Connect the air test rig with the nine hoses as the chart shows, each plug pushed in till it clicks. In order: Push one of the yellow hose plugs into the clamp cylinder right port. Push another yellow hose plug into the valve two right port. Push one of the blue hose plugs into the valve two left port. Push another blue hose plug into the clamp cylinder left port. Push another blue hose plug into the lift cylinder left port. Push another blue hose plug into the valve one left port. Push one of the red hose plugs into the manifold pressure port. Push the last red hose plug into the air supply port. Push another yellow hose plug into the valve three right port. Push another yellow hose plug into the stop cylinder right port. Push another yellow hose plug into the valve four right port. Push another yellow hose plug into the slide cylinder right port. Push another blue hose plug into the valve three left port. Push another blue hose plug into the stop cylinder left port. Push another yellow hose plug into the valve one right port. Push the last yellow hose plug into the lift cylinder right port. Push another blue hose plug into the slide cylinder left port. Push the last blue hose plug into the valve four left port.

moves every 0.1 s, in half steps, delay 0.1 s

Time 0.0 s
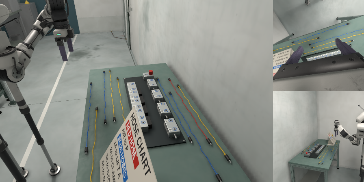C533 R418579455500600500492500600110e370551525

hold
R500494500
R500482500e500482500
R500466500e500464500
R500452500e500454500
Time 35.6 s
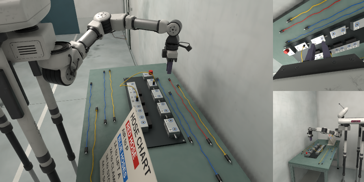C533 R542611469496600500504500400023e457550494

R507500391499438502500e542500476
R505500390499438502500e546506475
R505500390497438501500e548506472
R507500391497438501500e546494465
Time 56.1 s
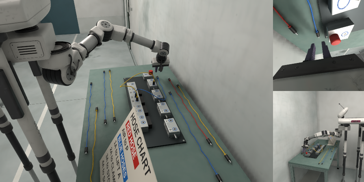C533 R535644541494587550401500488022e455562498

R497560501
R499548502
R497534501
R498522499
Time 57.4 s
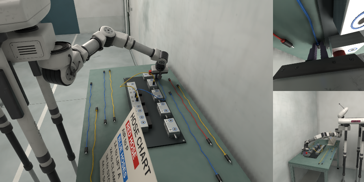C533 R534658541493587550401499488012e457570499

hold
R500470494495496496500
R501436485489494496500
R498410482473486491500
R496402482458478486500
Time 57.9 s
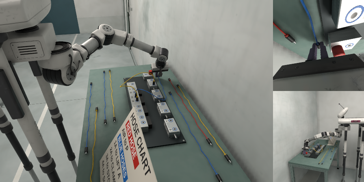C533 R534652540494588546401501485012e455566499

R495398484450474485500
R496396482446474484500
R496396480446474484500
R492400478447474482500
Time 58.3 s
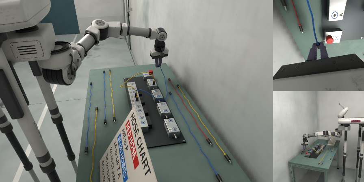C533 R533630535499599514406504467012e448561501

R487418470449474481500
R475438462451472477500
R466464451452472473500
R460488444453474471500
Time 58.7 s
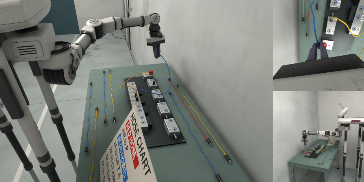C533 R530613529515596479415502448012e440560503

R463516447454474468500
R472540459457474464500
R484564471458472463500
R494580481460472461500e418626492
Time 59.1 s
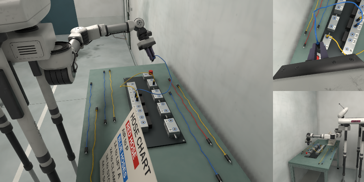C533 R523615518543579456427502432012e416573507

R499586489466476463500e437626481
R500582494472480470500
R501572498484488484500
R500558500496496494500
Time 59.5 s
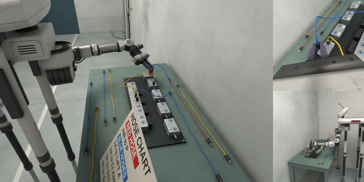C533 R523632515569552449440500420012e402600504

R500532500
R500512500
hold
hold
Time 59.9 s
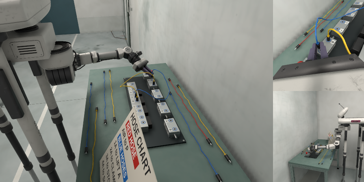C533 R523640515571549449442500419012e402606502

hold
hold
R500498500
hold
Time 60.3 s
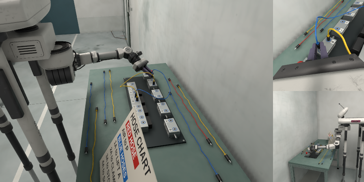C533 R523640515571549449442500419012e402606502

R500498500
hold
hold
hold
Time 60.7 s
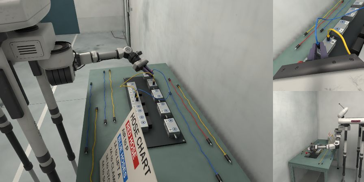C533 R523640515571549449442500419012e402606502

R498502499497500497500
R498504499
R498508499497498497500
R498510499
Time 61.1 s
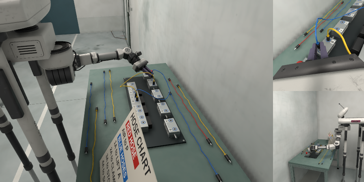C533 R522641515572547449442500419012e402607502

R497512501500500500500
R499512502
R500512500
R500514500
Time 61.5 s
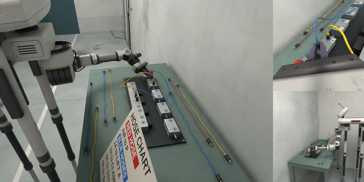C533 R522643515572547449442500418012e401609501

R500510500
hold
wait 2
R500514500
R500522500
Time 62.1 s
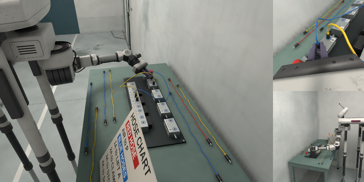C533 R522644515573546449442500418012e402610501

R500526500
R500528500
R500528500
R500518500
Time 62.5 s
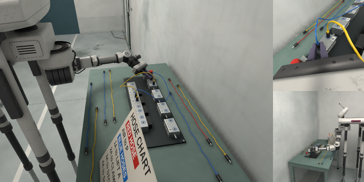C533 R522646515573545449442500418012e402611500

R500506500
R500496500
R500494500
hold
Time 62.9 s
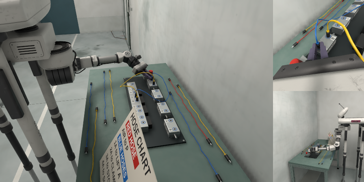C533 R522646515572546449442500418012e402611501

hold
hold
R500494500499500497510
hold
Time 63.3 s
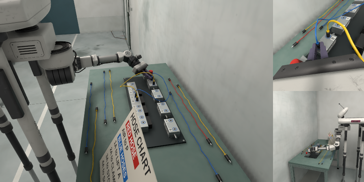C533 R522646515572547449442500418012e402610501

hold
hold
hold
R498502499500500500500
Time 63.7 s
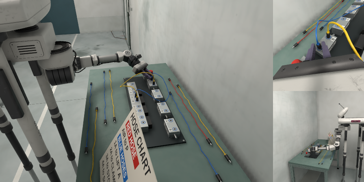C533 R522645515572546449442500418022e402610501

R489494507501500503500
R473476518503502503500
R471450518511508510500
R487426502521516524500
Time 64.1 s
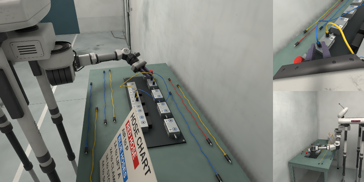C533 R519642518571549449441501419022e400608501

R505412485531522534500
R514410477536524537500
R520422473538524538500e570358511
R529438465540524537500e580372500
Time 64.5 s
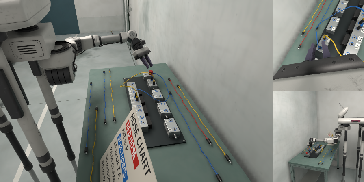C533 R520623515548575454429502430022e407584507

R537460458544526534500
R548480453545526530500
R553496450545524528500
R558500448546524526500
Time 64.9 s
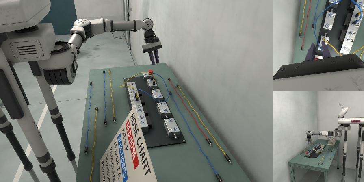C533 R529615506520595476416503445022e426560505

R558504446549524525500e610456463
R557508450549524525500e610482461
R551520456549524525500e605508464
R544542464550524521500e595514462
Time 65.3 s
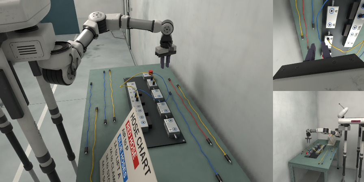C533 R541616495499600509407503462022e449551497

R536566474551524517500
R529586482551524513500
R522596491545522511500
R515598494533518507500
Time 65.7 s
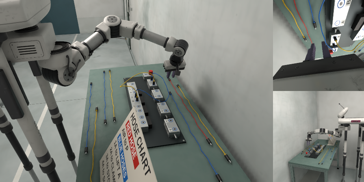C533 R548632490492589545402501480022e468554489

R508574496520510504500
R501534498508504501500
hold
hold
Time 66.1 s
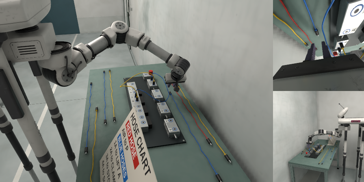C533 R550644489492582557401500487022e477560485

hold
R501530498500498500500
R501554498500494500500
R501560498
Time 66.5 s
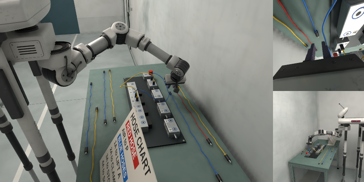C533 R550648489492582557401500486022e477561485

R502550501500496500500
R500536500
R500522500
R500512500
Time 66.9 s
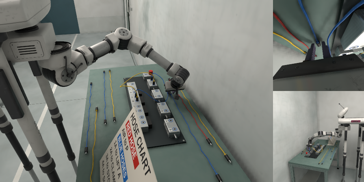C533 R550657489490582557401500483022e480568484

hold
hold
R500500500500500500478
hold
hold
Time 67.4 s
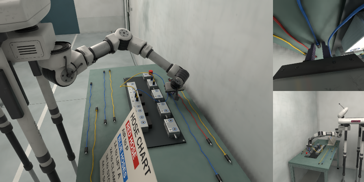C533 R550658489490582557401500483022e480569484

hold
hold
hold
hold
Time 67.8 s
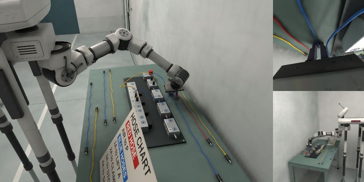C533 R550658489490582557401500483012e480569484

hold
hold
hold
R500470494496498499500
R500438487489494496500
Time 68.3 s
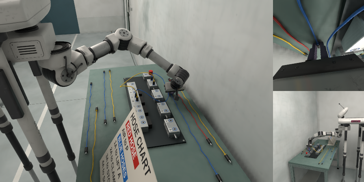C533 R550658489490582557401500483012e480569484

R496418486476486490500
R491410489465476486500
R491406490457470483500
R491404489455470483500
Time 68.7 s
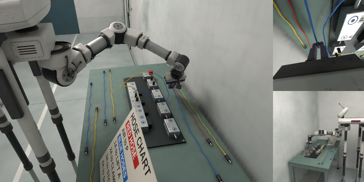C533 R549642487491590542404504473012e473561488

R493404489453470482500
R491406490454468480500
R482418492456468479500
R473432491457470477500
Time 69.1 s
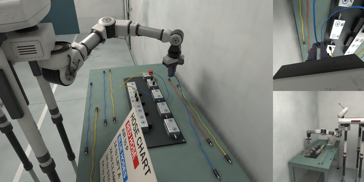C533 R547622484499600509413504450012e459556495

R460452493458470473500
R449470494462470470500
R444492496465470467500e369556538
R444510496465470465500
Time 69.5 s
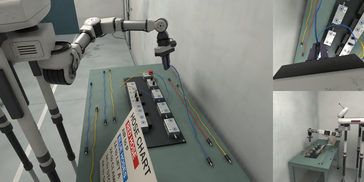C533 R539611483520596482427503431012e438559503

R454530497466470463500
R466548499469470462500
R481568500473470461500
R489578501475470460500
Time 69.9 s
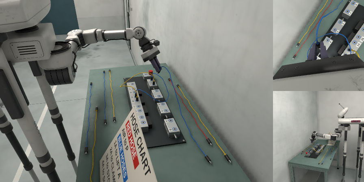C533 R530616482551580469445502416012e411577507

R495580503479472463500
R497574503483478469500
R498564499491488482500
R498554499
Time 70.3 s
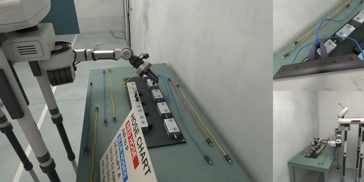C533 R528633482576558470463500407012e394601501

R500532500
hold
hold
hold
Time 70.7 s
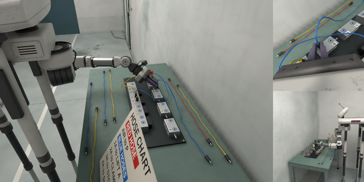C533 R528640482578556471465500406012e392607499

hold
R499508502
R499514502
R499516502
R500514500
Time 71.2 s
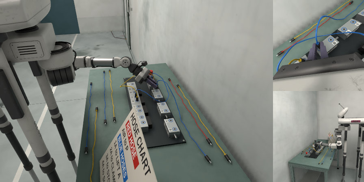C533 R528642482577556471465500406012e392607499

R500512500
R500512500
R499510502
hold
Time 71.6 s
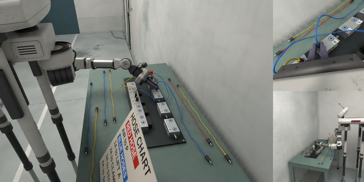C533 R528644482578556471465500406012e392609499

hold
R500516500
R500524500
R500526500
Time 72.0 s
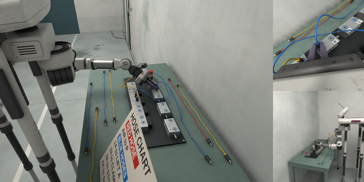C533 R528645482578556471465500406012e392609498

R500530500
R500528500
R499520502
R499510502
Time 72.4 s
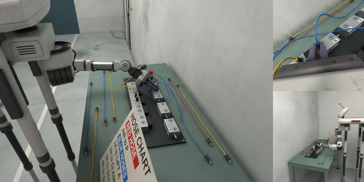C533 R528646482579554471465501406012e392611498

R500498500
R500496500
hold
hold
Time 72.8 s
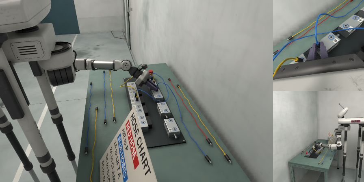C533 R528646482577556471465500406012e393609499

R497496501500500500510
hold
hold
hold
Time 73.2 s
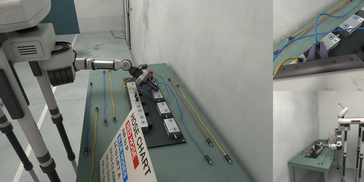C533 R528646482577557471465500406018e393609499

hold
hold
R491492503499498502500
R472472507501496504500
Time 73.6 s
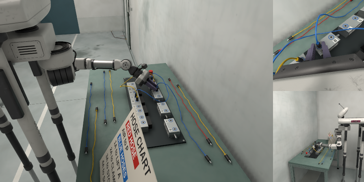C533 R528646482577557471465500406022e392609499

R470454502503492516500
R485444487506486534500
R503438472509480547500
R511434468509474554500
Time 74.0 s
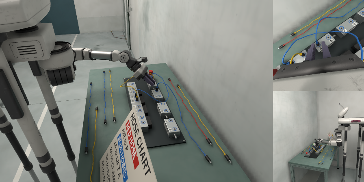C533 R523635482568570479473497404022e392595502

R512434464507472553500
R512438458506472553500
R516446446502472551500
R522456434496470549500
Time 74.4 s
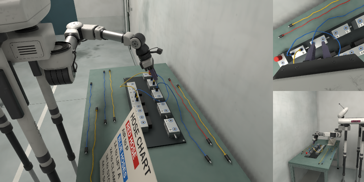C533 R526621473539592494495496400022e415564506

R527470419488466547500
R534484406483464543500
R539494397480462542500
R541498391476460540500
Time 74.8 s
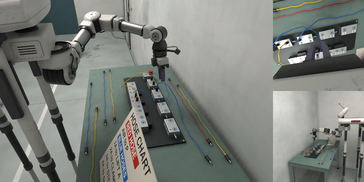C533 R533615455508599491523489403022e443551499

R542498388476460539500
R543498386476460539500
R543498386475460538500
R545498386475460538500
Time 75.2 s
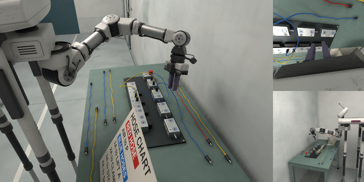C533 R542615431484595472555485418022e468553488

R547496387476460539500
R548494383477460537500
R547502387478460535500
R547514391479458531500
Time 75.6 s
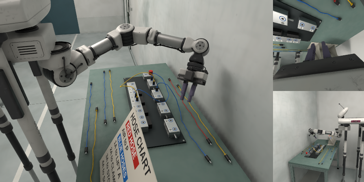C533 R552614406471581449580491440022e486561476

R547530398482458521500
R545548405489460515500
R545568412493460508500
R543586415497460501500
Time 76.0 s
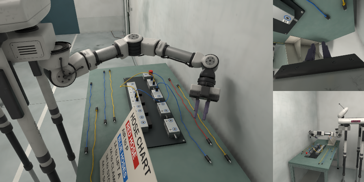C533 R562622384476570433595501467022e496571466

R536594430501464498500
R527592450501472496500
R518570472501482496500
R508534490
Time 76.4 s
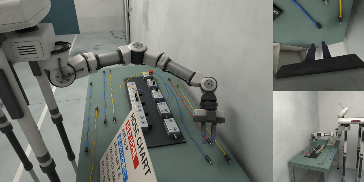C533 R569641370492570429599501490022e500579460

R502508501
hold
hold
hold
R503528499500502500508
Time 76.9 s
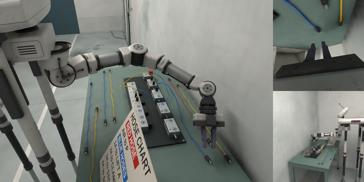C533 R570644370494571429600500492022e500581459

R505554497
R506562496500502500500
R505552497500502500500
R501538498
